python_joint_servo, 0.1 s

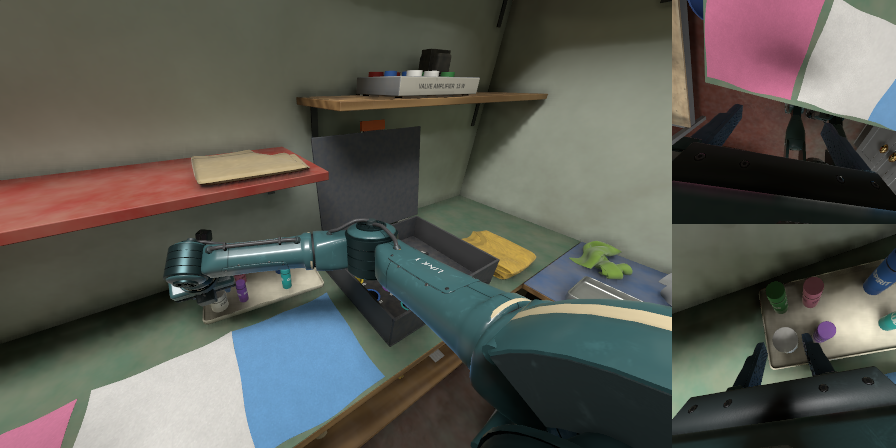R joints 78 13 -87 78 45 -79 -104, 613 -34 72, 56 -8 -82, -13 -99 0, 49. L joints 110 70 -91 129 -73 100 -120, 330 269 210, 0 0 -100, 0 -100 0, 110. Torso joints 366. Base. Head -33 30. Camera 105 -49 497, 73 -47 -50, -55 -84 0
right.servo_j([1.362, 0.229, -1.512, 1.363, 0.780, -1.377, -1.808])
right.gripper.move(0.049)
left.servo_j([1.923, 1.229, -1.585, 2.249, -1.278, 1.741, -2.096])
left.gripper.move(0.110)
torso.move(0.366)
base.move(0.000, 0.000, 0.000)
head.move(-0.577, 0.524)

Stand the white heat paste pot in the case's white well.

right.servo_j([1.360, 0.228, -1.513, 1.360, 0.779, -1.374, -1.809])
head.move(-0.577, 0.526)
